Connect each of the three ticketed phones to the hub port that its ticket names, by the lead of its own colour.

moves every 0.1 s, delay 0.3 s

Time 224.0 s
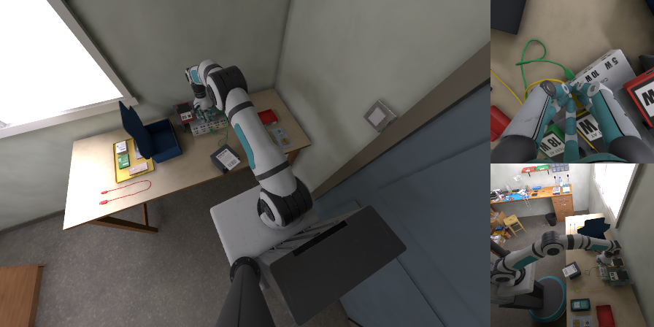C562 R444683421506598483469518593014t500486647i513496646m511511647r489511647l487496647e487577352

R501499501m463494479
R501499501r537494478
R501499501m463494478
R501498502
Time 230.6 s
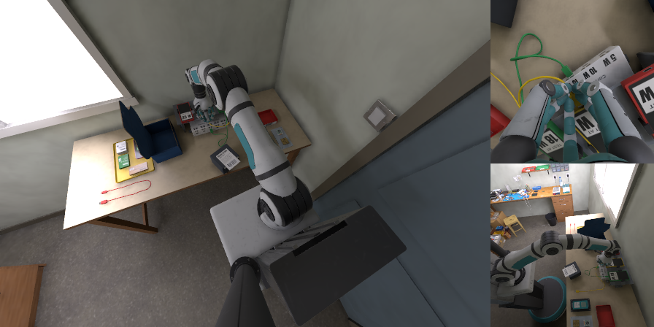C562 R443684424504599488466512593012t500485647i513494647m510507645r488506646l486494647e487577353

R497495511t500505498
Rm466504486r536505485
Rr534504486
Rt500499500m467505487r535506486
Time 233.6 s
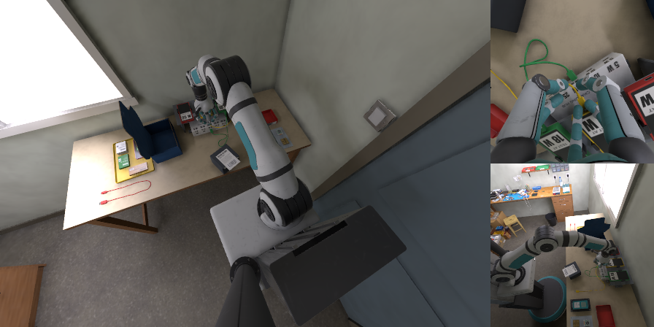C562 R446682418504599490465510593047t500476646i523493647m512536649r490532648l478492646e489569348

Rm509487499r486503506
R502499499m513490501r481505509
Rr482507509
Rm506495500
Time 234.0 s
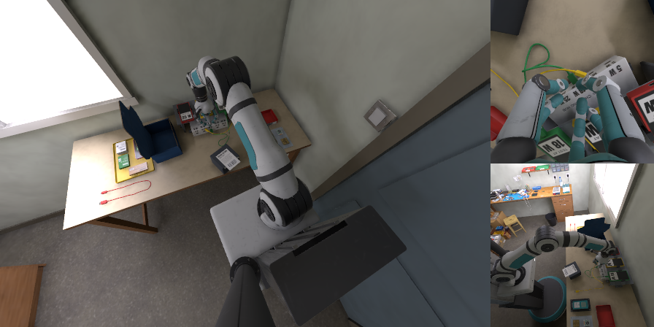C562 R446683417504599489465512593031t500476646i523493647m498530645r508515637l477492646e489569348

Rm505497500r493501501
Rr496500500
hold
hold
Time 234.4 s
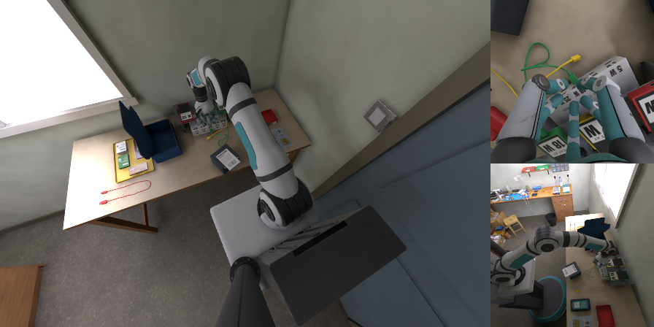C562 R446683417504599489465512593031t500476646i523493647m512521646r489520646l477492646e489569348

hold
hold
hold
hold
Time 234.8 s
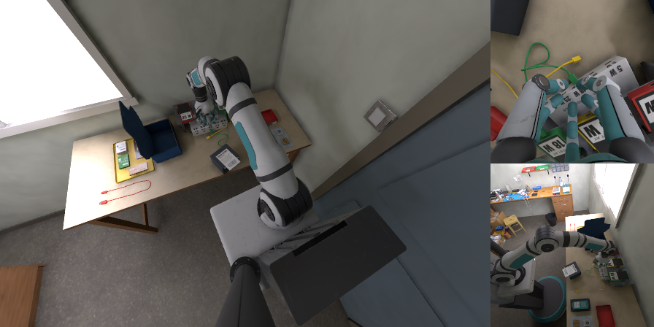C562 R446683417504599489465512593032t500476646i523493647m514519646r486520646l477492646e489569348

hold
R503497497500493500500t500501500i498501499m499499500r500499500l501501500
R504495493500486500500t500502499i496501498m498498499r501498499l503501499
R506495491499479500500t500508497i488504494m493491495r506490495l511504495
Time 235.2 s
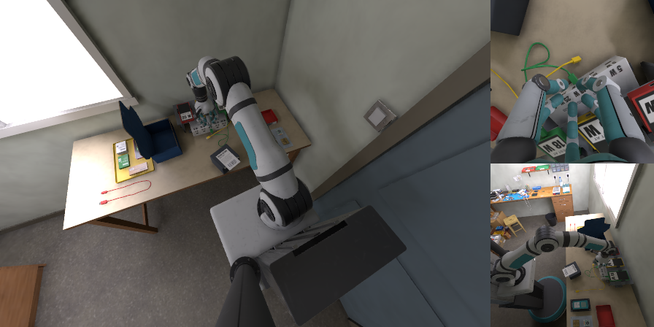C562 R446683417504599489465512593032t500476646i523493647m514519646r486520646l477492646e489569348

R509496491499475499500t500501500i500500501m499499500r501499500l501500500
R512499493499473499500t500505498i494502497m496494497r504494497l507502497
R514502495498472498500t500497502i505498503m503504503r497504503l495499503
R515503496498472497500m502503502r498503502l496499502
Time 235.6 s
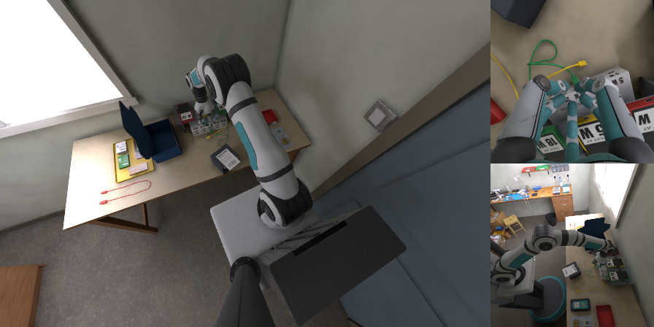C562 R448682414508599490440513579020t500481645i516495644m510514644r490514644l484495644e489566346

R516503496498472497500
R516503496498472497500
R516504496499473497500
R516504496499473497500i501500500
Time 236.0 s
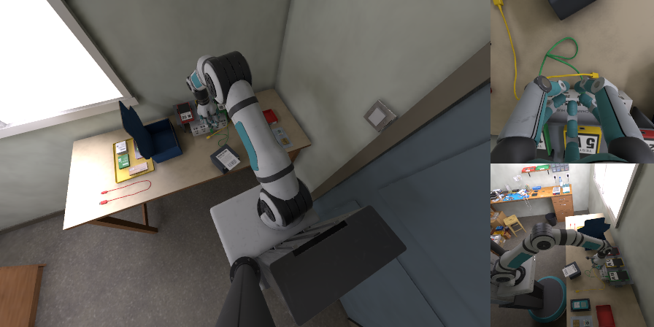C562 R454683412515598492414517547027t500478646i520493646m512517646r488517646l480494646e489565345

R516504496500473497500
R514505496500476497500
R511508497500481498500
R507510498500489499500
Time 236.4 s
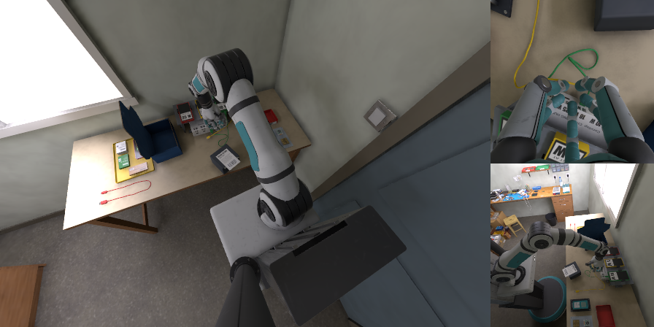C562 R461685411522598498403522509028t500478647i521493646m513517646r487518646l479493646e490562343

R504511499500495499500
R503512499
R502512500
R501507500
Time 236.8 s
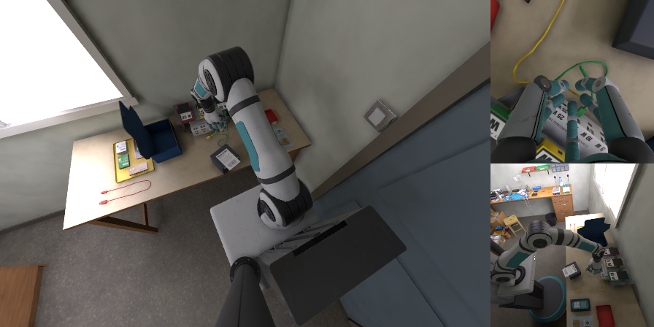C562 R464690410524597502403524490028t500478647i521493646m513517646r487518646l479493646e490562343

hold
hold
hold
hold
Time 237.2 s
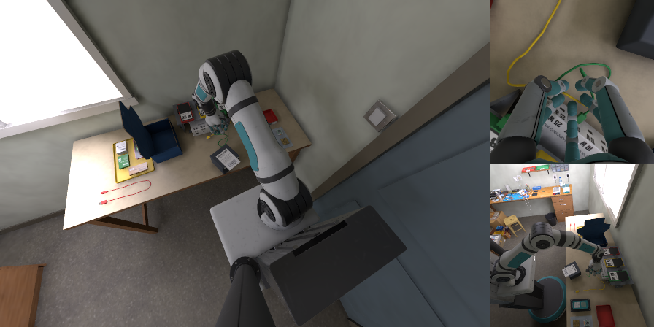C562 R464693410524597502404524490028t500478647i521493646m513517646r487518646l479493646e489564344

Rt500504500i497501500m498498500r501498500l503501500
Rt500505500i496501500m497496500r504495500l504501500
Rt500505500i495501500r502496500l505501500
Rt500505500i495502500m497496500r503496500l505501500
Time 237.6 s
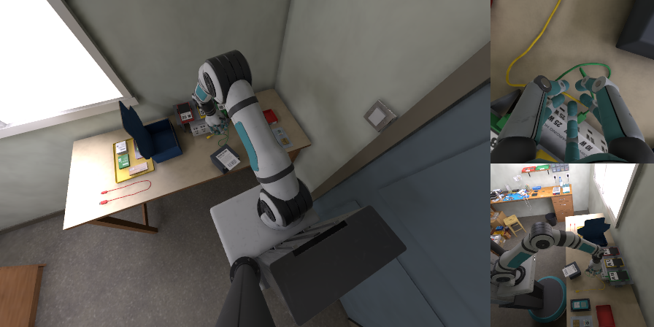C562 R464693410524597502404524490028t500478647i521493646m513517646r487518646l479493646e489564344

Rt500505500i495502500m497496500r503496500l505502500
Rt500502500i497501500m499498500r502498500l503501500
Rt500505498i495502497m496495497r504495497l506502497
Rt500509495i490503494m493491494r506491494l511504494
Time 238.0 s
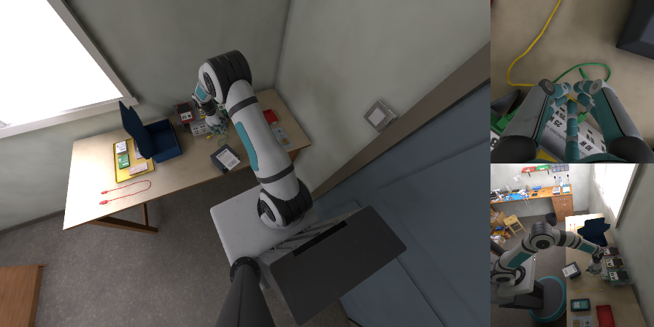C562 R464693410524597502404524490017t500484647i516495647m510514647r490513647l484495647e489564344

Rt500511494i488504493m491488492r508489492l513505492
Rt500509495r507490494l512504493
Ri493502496m494491494r506492495
R502500500
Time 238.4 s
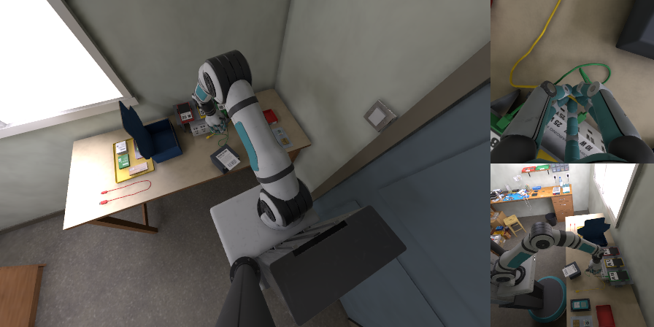C562 R464693410524597502404524490008t500488646i509497644m507510645r493509645l488497645e489564344

hold
R501500499
hold
hold
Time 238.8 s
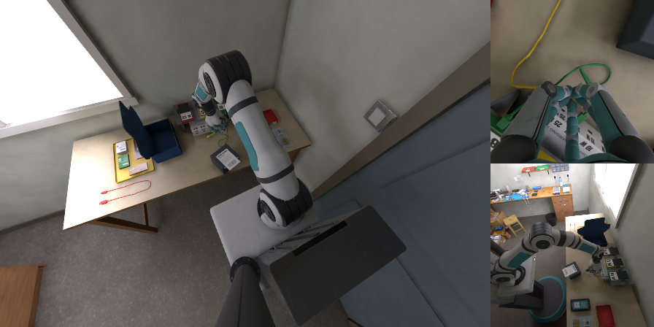C562 R464694410524597502404524490005t500489645i508497643m507508645r494508644l489498645e489564345

R501495498500499500500
R499488494500497501500
R496485489500494501500
R493489485500493502500
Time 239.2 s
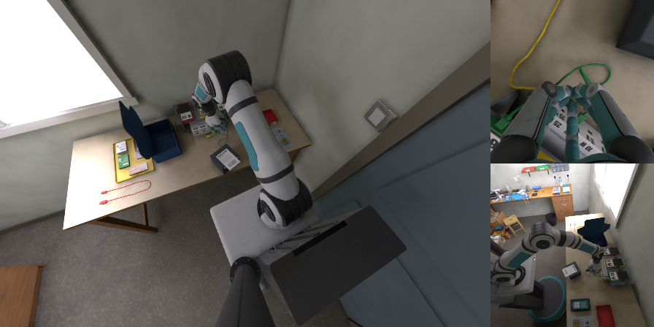C562 R464693410524597502404525489005t500489645i507497643m507508645r494508644l489498645e489564344

R491495482500493503500
R490499481499493504500
R490502483499493503500
R491505485499494503500
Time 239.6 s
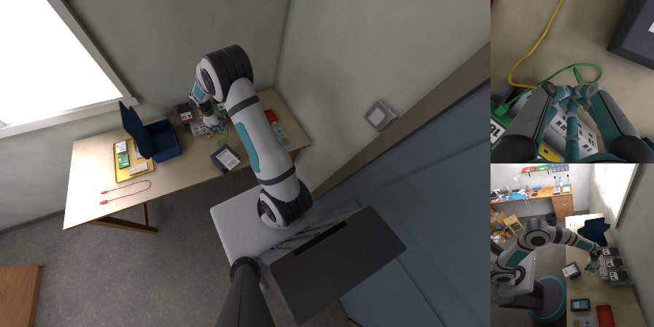C562 R461689404521598505404522480005t500489645i507497643m507508645r494508644l489498645e489558339

R493508488499496502500
R496510492
R499510495
R500505498500500501500
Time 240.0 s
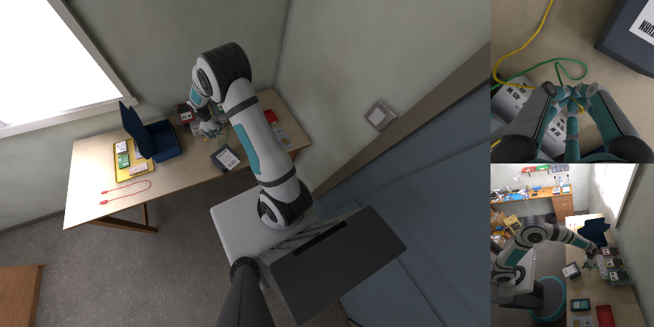C562 R456691398517598505406518472005t500489645i507497643m507508645r494508644l489498645e488557337

R501500499
hold
hold
hold
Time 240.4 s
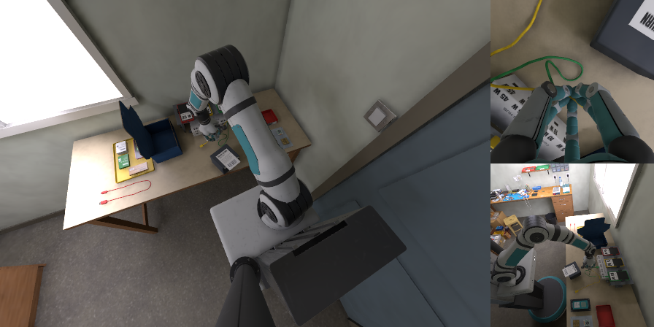C562 R455694397516599505406517472005t500489645i507497643m507508645r494508644l489498645e487558338

R499505499t500508495i492503495m492491493r506492494l512503493
R498509498t500510494i490504493m491489491r507490492l514503491
R499507498t500503497i497502497m495495495r503496496l507501495
Rt500491500i511497502m504507500r495507501l493497500
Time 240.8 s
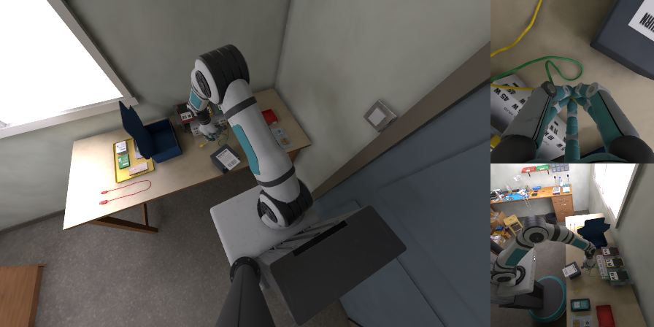C562 R455695397516599505406517472005t500489645i507497643m507508645r494508644l489498645e487558338

Rt500482501i520494504m510515502r489516503l483494502
Rt500481502i520494504m511517503r488517504l481493503
Rr491513502
Rt500496501m504505501r496506501l494498501
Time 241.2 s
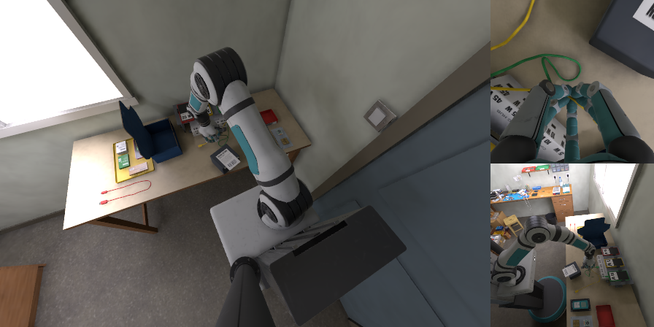C562 R455697396516599505406517472018t500481645i515495644m510513644r490513644l484495645e486560338

Rm501501500r499501500
Rt500501500i501500500
hold
hold
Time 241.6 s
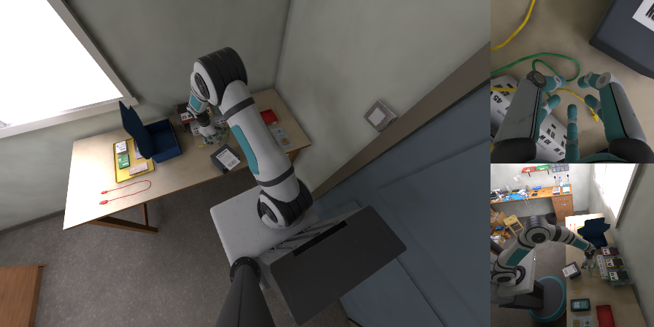C562 R455697396516599505406517472045t500469647i528490646m518524647r482525647l472491647e486559338

R501498499
hold
R501498500
R501497500
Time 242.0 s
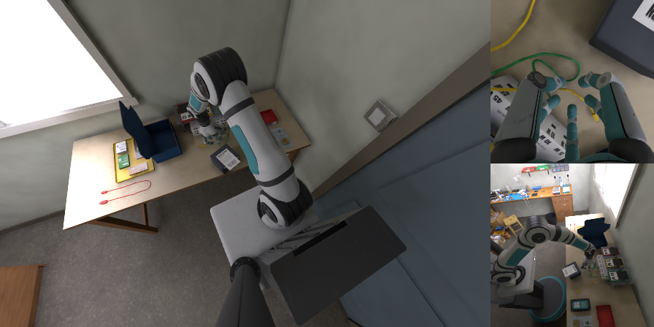C562 R455697396516599505406517472044t500470647i528490646m518524647r482524646l472491647e486559338

R501495500
R501493499
R500489498500499500500
R498486497500498501500
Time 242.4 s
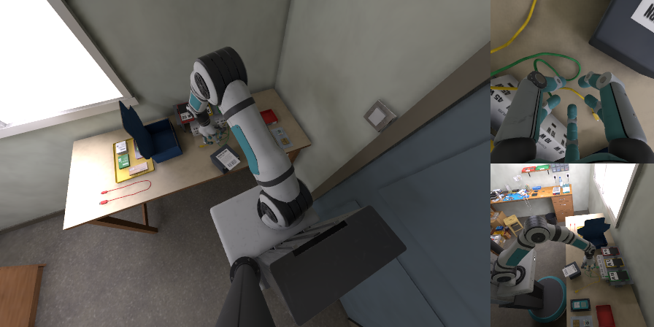C562 R455696396516599505406517472044t500470647i528490646m518524647r482524646l472491647e486559338

R491490494499497503500
R484497490498495505500
R479500488498494506500
R481501489498494506500
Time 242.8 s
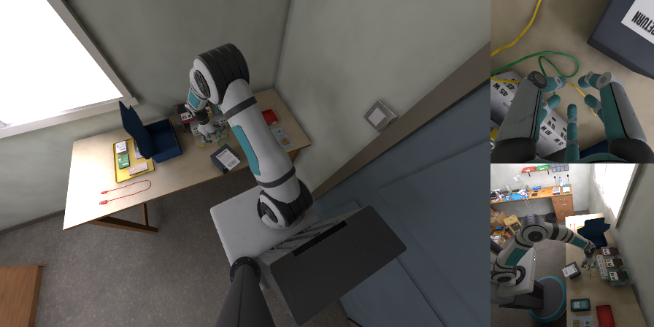C562 R452692395515599505406515469044t500470647i528490646m518524647r482524646l472491647e487556336

R489501493499496504500
hold
R501499499
hold
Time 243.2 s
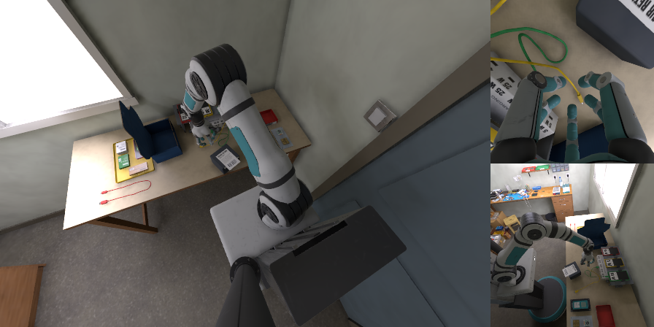C562 R445692391507600503408508461044t500470647i528490646m518524647r482524646l472491647e485556334

hold
R497504498500505499500t500504500i497501500m498497500r502498500l504501500
R493510496500509498500t500507500i494502500m496494500r504495500l507502500
R490513495501511497500t500510500i491503500m494492500r506492500l510503500
R490513495501512497500t500505500i495502500m497496500r503496500l505502500
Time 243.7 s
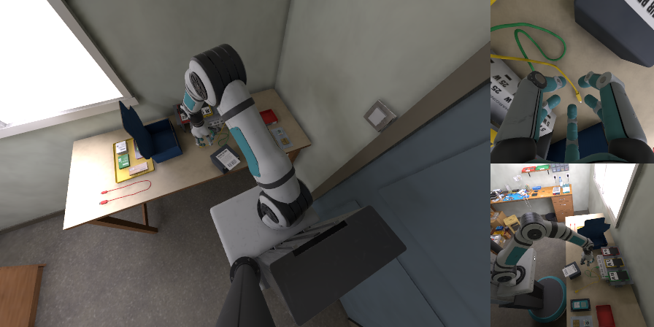C562 R444693391507600503407508464043t500471647i528491646m518524647r482524647l472491647e484557335

R491513496501511497500t500505500i495502500m496495500r503496500l506502500
R494513496501509498500t500503499i496502498m497496498r503496498l505501498
R497511497501505499500t500511494i485505492m490487491r509487492l515505491
R499509499t500501500i498501500m499499500r501498500l501500500
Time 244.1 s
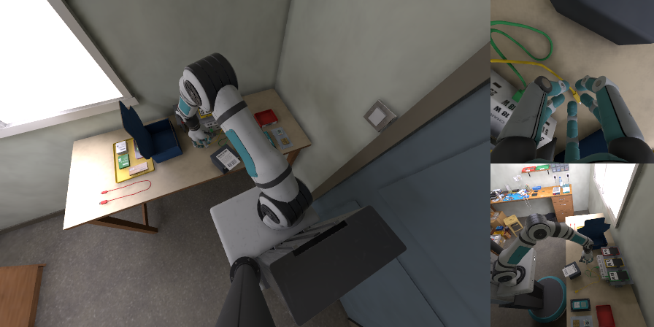C562 R440698389512599502403512478028t500479647i521493647m513518647r487518647l480493647e481561335

R500505501t500504498i494502497m496495497r503495497l506502497
R501501502t500508496i490503494m493490494r507491494l511504494
R501500503t500499501i502499501m501502501r498503502l498500501
R501500503t500495503i507498504m504506504r496506504l493498504
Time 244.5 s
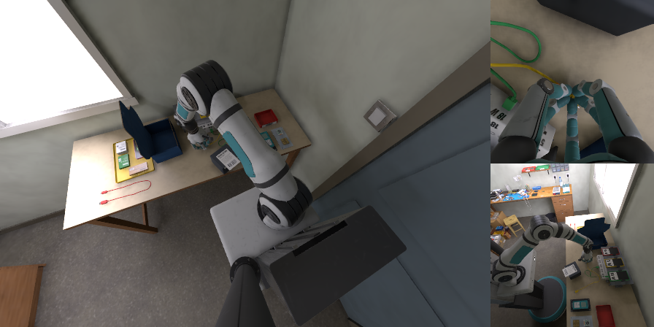C562 R438703388514599503402514484013t500484645i514496644m508511644r492511643l487496644e477566337

R501500503t500494503
R501501503r496506504
R501501503r495506505
R501502503r494507505
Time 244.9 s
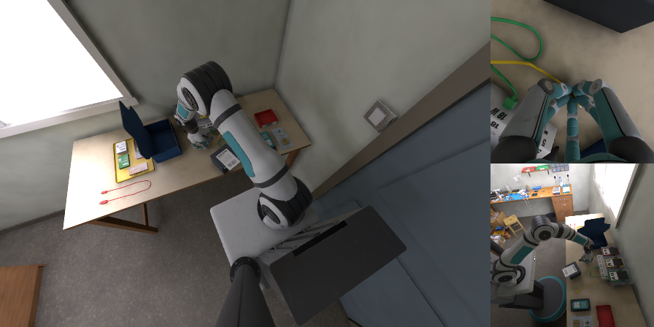C562 R438703390514599502402514484014t500484646i515495645m509512645r493510643l486495645e477566337

R501503502r493507506
R502504502r492509506
R502504504r490510507
R502505505
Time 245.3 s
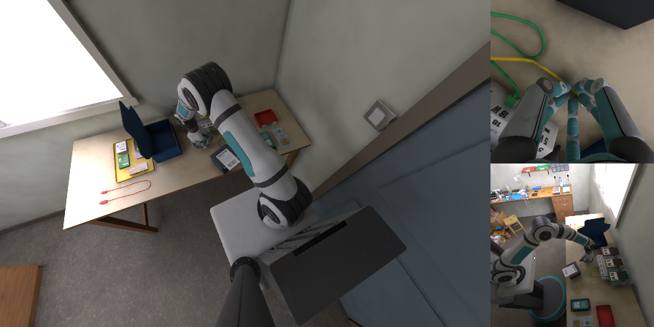C562 R437703391513599503402514484017t500482646i518494646m511514646r494511643l483494646e477567338

R502506503r489512508
Rm499502501r497506503
Rr500503501
Rr500502500
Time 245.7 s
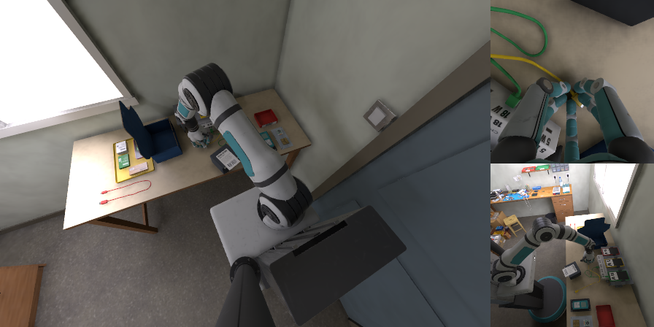C562 R437705393513599502402514484023t500482646i518494646m511514646r485517649l483494646e477569339

R501500499r501501500
Rr502501499
Rr503500499
hold
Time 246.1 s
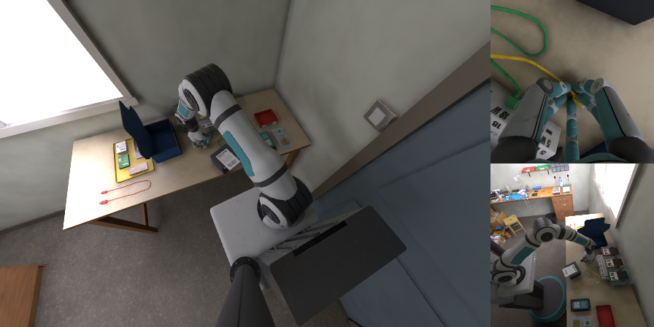C562 R437705393513599503402514484024t500482646i518494646m511514647r485518649l483494646e477569339

Rr503499499
Rt500499501r503498499
Rm498501500
Rm498501499r502498499
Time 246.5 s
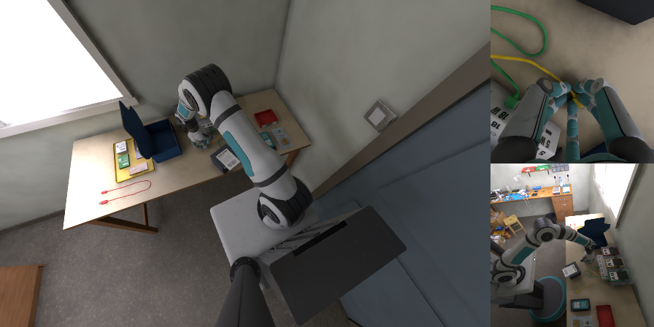C562 R437705393514599503402514484023t500482646i518494646m511515647r487518648l483494646e477569339

Rr502498499
Rm498501499
Rr502498499
hold
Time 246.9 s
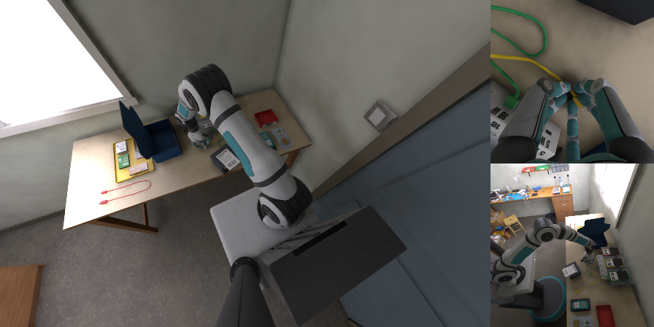C562 R437705393514599503402514484022t500481647i518494646m511515647r489516647l483494646e477569339

Rr502498499
hold
Rm498500500
Rr503499499
